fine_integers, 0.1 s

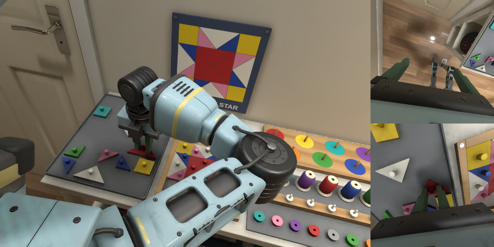R 469 -233 31, -1 1 -100, -18 -98 -1, 23. L 421 223 241, 0 0 -100, 0 -100 0, 110. Camera 29 -382 579, 71 6 -70, 14 -99 6
46889,-23287,3114,-31218,2892,105,2250,42140,22268,24105,-31416,-32,12,11000

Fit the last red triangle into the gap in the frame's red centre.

46941,-23243,2819,-31214,2889,92,2250,42137,22277,24112,-31415,-1,9,11000
